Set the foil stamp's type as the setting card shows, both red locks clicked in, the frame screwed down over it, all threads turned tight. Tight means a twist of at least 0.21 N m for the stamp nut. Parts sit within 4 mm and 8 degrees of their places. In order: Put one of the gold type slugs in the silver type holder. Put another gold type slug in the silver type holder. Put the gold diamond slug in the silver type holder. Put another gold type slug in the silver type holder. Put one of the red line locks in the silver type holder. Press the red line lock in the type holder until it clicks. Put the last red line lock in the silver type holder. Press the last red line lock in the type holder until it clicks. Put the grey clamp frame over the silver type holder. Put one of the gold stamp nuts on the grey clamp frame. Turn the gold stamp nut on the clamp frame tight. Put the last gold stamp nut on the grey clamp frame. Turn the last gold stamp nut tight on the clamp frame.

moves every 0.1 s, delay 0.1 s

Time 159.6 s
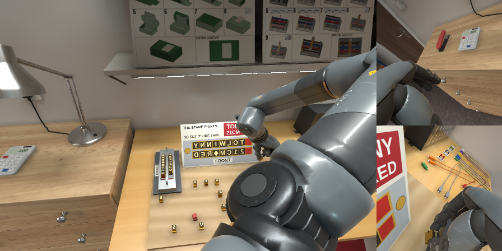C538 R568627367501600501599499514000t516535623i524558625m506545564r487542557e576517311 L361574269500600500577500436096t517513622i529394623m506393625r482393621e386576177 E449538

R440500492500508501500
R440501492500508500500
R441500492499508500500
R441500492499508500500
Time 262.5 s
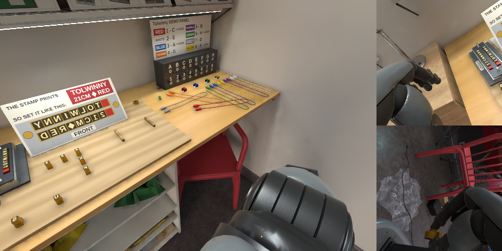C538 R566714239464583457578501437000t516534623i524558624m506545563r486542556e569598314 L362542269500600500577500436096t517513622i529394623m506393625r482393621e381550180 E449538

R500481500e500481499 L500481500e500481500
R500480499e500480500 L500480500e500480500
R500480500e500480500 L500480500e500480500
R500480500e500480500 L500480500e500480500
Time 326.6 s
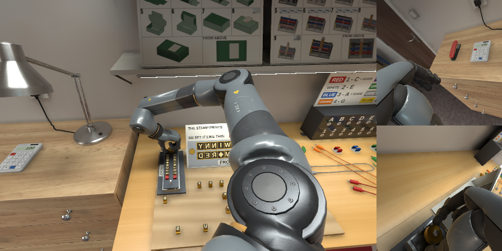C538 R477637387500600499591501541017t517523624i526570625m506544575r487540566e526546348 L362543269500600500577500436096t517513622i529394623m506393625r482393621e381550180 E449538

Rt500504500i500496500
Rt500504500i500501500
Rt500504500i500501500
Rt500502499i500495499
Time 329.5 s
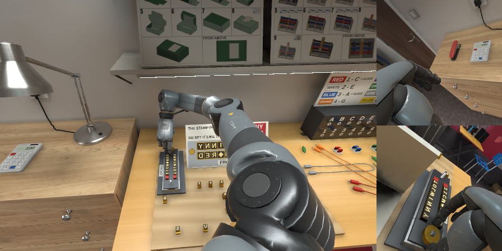C538 R475637388498600501496501400014t517526623i525567625m506545564r487542557e523565347 L362543269500600500577500436096t517513622i529394623m506393625r482393621e381549179 E449538

R502498498501443499500t500496500i500504500
R504499499500443498500t500497500i500503500
R505499500500443498500
R504499500500442498500t500499500m500499503r500499502 L501500501
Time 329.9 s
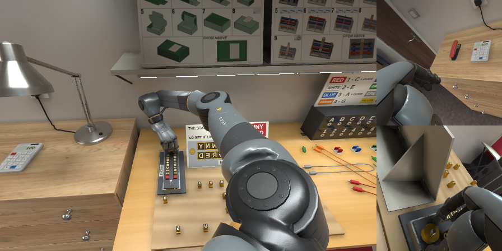C538 R476636387498600500572502431019t516523623i526571625m506545564r487542557e514561347 L362543269500600500577500436096t517513622i529394623m506393625r482393621e381550180 E449538

R503500500501442499500t500499500m500499507r500499505e514474503 L500500500
R502500500501444499500t500498500m500498507r500499505
R502501500500448499500m500500506r500499506
R502502500500456499500m500500505
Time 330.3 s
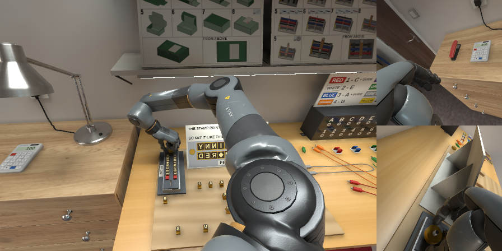C538 R477637387499600500600501510019t516521623i526572625m506543571r487541562e520551348 L362544269500600500577500436096t517513622i529394623m506393625r482393621e381550180 E449538

R502501500500474499500m500501503r500500503
R501500500 L500500500
R499500500500499500500m500500501r500500501
Rr500500501
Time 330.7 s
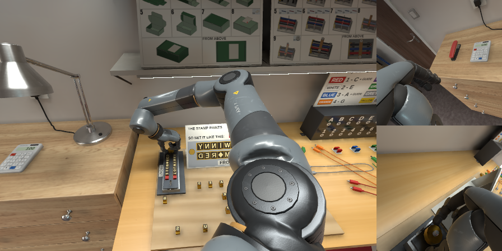C538 R477637387500600499591501541021t516521623i526572625m506544574r487540566e525547348 L362544269500600500577500436096t517513622i529394623m506393625r482393621e381550179 E449538

Rt501502500i500498500
Rt501504500i500496500
R501500500t500504500
Rt500504500i500496500
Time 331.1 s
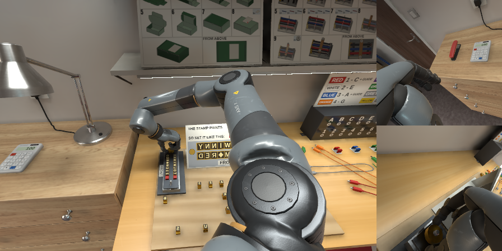C538 R477637387500600499591501541017t517523623i526569625m506543575r487540567e526547348 L362544269500600500577500436096t517513622i529394623m506393625r482393621e381550179 E449538

Rt500503500i500501500
Rt500503500i500501500
Rt500503500
Rt500503500
Rt500503500
Rt500503500
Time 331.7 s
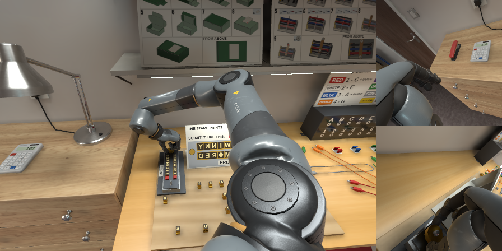C538 R477637387500600499591501541012t517528623i526569625m506543575r487540567e526547348 L362544269500600500577500436096t517513622i529394623m506393625r482393621e381550179 E449538

Rt500502499i500496499
Rt500505498i499492498m500500497r500500498
R500500500500503500500t500504499i499494499r500500497
R500500500500519500500m500500497
R499499499500537500500t501505499m500500497r500500497
R498500499500548500500t502506499i500495499m500500497r500500497
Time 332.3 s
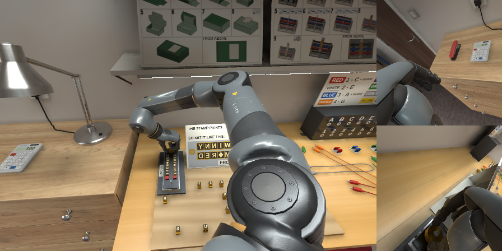C538 R477637387499600499595501530010t516528623i525567625m506543572r487540564e524548348 L362544269500600500577500436096t517513622i529394623m506393625r482393621e381550179 E449538

R497500500500554500500t502508498i500493498m500500497
R498500500500556500500t502508498i499492498m500500497r500500497
R498500500500556501500t501509498i499490497m500500497
R498500500500555501500t501510497i499489497m500500497r500500497
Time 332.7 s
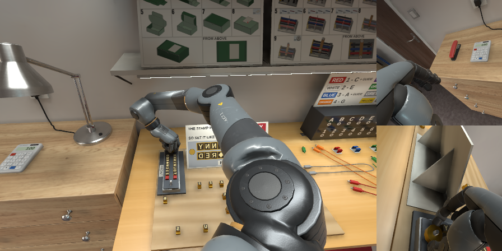C538 R476637387500600500588500453010t517529623i525568625m506544568r487540561e515557347 L362544269500600500577500436096t517513622i529394623m506393625r482393621e381550179 E449538

R498500500500555500500t501511497i499488497m500500497r500501498
R498500500500556500500m500501498r500501498
R498500500500555501500t502512497m500501498
R499500501501551501500i499490497r500501499
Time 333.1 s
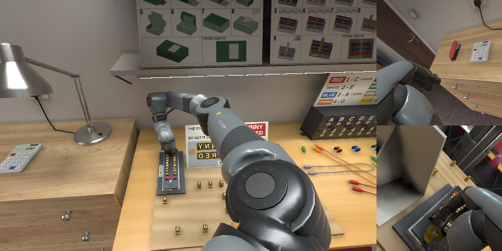C538 R476638388500600500522500402010t516529623i525566624m506544565r487541558e515565346 L362544269500600500577500436096t517513622i529394623m506393625r482393621e381550179 E449538

R499500501500544501500
R499499500500526501500
R498499499500509501500
R498500499
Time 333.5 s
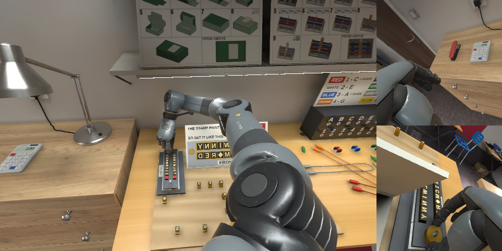C538 R476637389500600501461501408010t516528623i525566624m506545564r487542557e529566346 L362544269500600500577500436096t517513622i529394623m506393625r482393621e380550179 E449538

hold
Rt502509498i500493498r500501500
R498500499501497500500t501503499i500498499r500501500
R498500499501493500500t500499500i500501500r500499500
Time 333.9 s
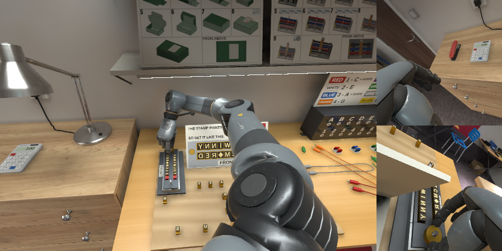C538 R476637389499600500459500409010t516528623i525566624m506545564r487542557e530566346 L362544269500600500577500436096t517513622i529394623m506393625r482393621e381550179 E449538

R498499498500480500500i500501500r500499500
R499498498500464500500t499499500i500502500
R499497498501452499500t499499500i500503500
R500497498501446499500t500497500i501504500
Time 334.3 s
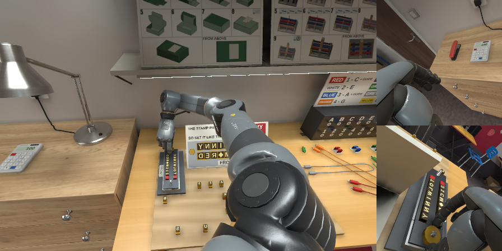C538 R476637388499600500487500401014t516525623i525567624m506545564r487542557e522566346 L362544269500600500577500436096t517513622i529394623m506393625r482393621e381550179 E449538

R502497498500443499500t500496500i500502500m500500501r500500501
R503498498500442499500t501496500i500501500m500499504r500499504 L501499500
R504499500501442499500i500501501m500500506r500499505
R504499501501442499500m500500506r500499506
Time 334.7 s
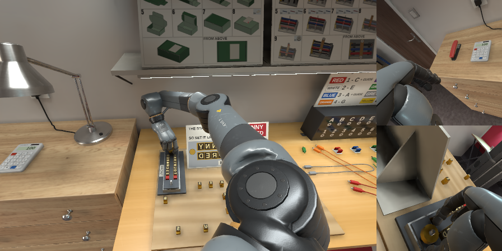C538 R476637387498600500564501424019t516522623i526570624m506544565r487541558e514561347 L362544269500600500577500436096t517513622i529394623m506393625r482393621e381550179 E449538

R503500500500443499500i500501500m500500506r500499505e513475503
R501500500500444499500i500501500m500500505r500500504 L500500499
R501501500500448499500m500500504r500500503
R502501500500456499500
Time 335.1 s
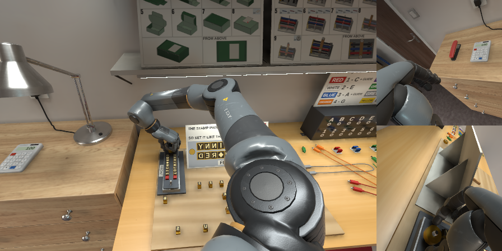C538 R477637387499600499600501500020t517521623i526571625m506544573r487540565e520551348 L362544269500600500577500436096t517513622i529394623m506393625r482393621e381550179 E449538

R502501500500474500500
hold
R499500500500499500500
R499500500
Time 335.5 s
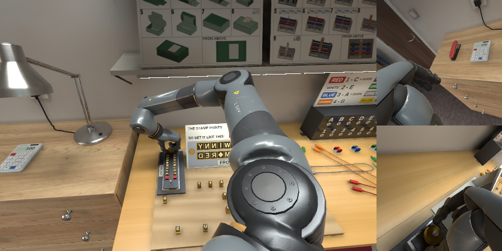C538 R477637387499600499591501541020t517521623i526572625m506544575r487540567e526547348 L362544269500600500577500436096t517513622i529394623m506393625r482393621e381550180 E449538

Rt500502500i500497500
Rt500505500i499495500
Ri499495500
Rt500504500i499494500
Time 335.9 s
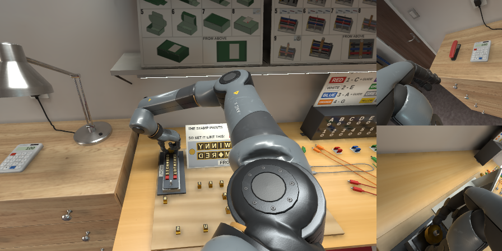C538 R477637387500600499591501541018t517523623i526570625m506544575r487540567e526547348 L362544269500600500577500436096t517513622i529394623m506393625r482393621e381550179 E449538

Rt500504500i500500499
hold
Rt500503500
Rt501500500i500497500
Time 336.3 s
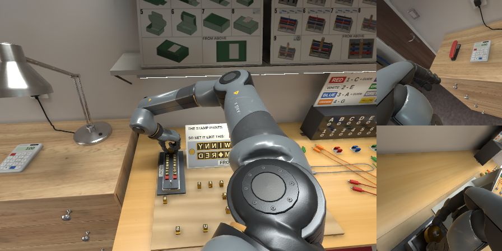C538 R477637387500600499591501541012t517527623i525569625m506544575r487540567e526547348 L362544269500600500577500436096t517513622i529394623m506393625r482393621e381550179 E449538

Rt500505499i499492499m500500499r500500498
Rt501510497i499487497m500500497r500500497
R500500500500503500500t501509497
R499500500500519500500t501510497m500500497r500500497
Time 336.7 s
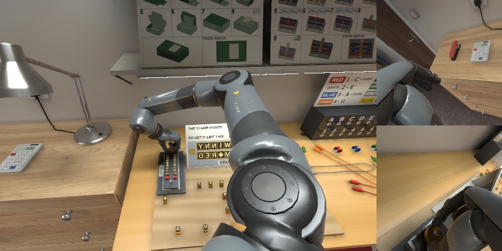C538 R477637387500600499591501541010t516529623i525567625m506544573r487540564e526547348 L362544269500600500577500436096t517513622i529394623m506393625r482393621e381550179 E449538

R499500499500537500500t501506499i499493499m500500497r500500497
R498500499500548500500t502505499i500494499m500500497
R498500499500554500500t502506499i499493498m500500497r500500497
R498500499500556500500t502507498i499491497m500500497
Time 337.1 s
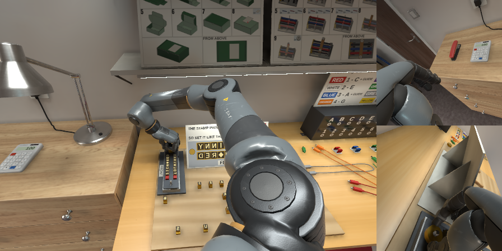C538 R477637387499600500599501484010t516529623i525567625m506544569r487540561e519552348 L362544269500600500577500436096t517513622i529394623m506393625r482393621e381550179 E449538

R498500500500556500500t502509498i499489497m500500497r500501497
R497500500500555501500t501511497i499489497m500500497
R497500500501555501500t502512497i499488497m500500497r500501498
R498500500500556500500t501512497r500501498
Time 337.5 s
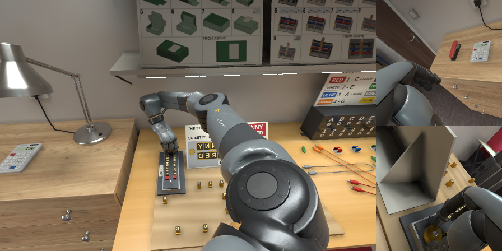C538 R476637387499600500552501415010t517529623i525566625m506544565r487541558e513562346 L362544269500600500577500436096t517513622i529394623m506393625r482393621e381550179 E449538

R498500501500555501500m500501498
R499500501500551501500t501512497r500501499
R499500500500544501500
R498500500500526501500
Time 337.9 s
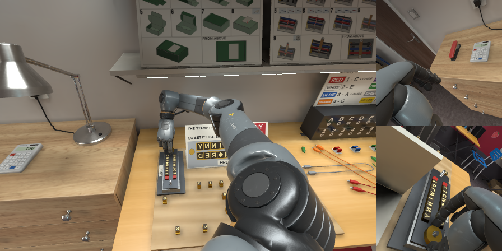C538 R476637388500600501475501403011t516528623i525565625m506545563r486542556e523566346 L362544269500600500577500436096t517513622i529394623m506393625r482393621e381550179 E449538

R498499500500509501500
hold
Rt503513497
R498500499t502510498i499492498
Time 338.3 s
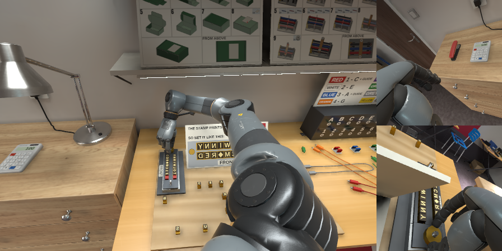C538 R476637389500600500459500409011t516528623i525565625m506545563r486543556e530566346 L362544269500600500577500436096t517513622i529394623m506393625r482393621e381550179 E449538

R498500499501497500500t500504499i500497499
R498500499501493500500t499500500i500501500
R498499499500480500500t499499500i500502500
R499498498500464500500t499499500i500502500
